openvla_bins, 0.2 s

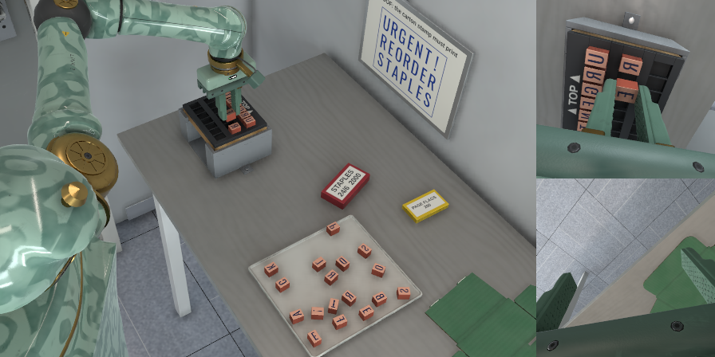R 102 426 697, -1 66 75, 2 -75 66, 110. L -82 -142 1374, 1 67 74, -85 40 -35, 21. Base. Camera 1066, 0 -66 -75

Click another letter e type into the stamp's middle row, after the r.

128 128 128 128 128 128 255 128 135 134 128 129 129 0 128 128 128
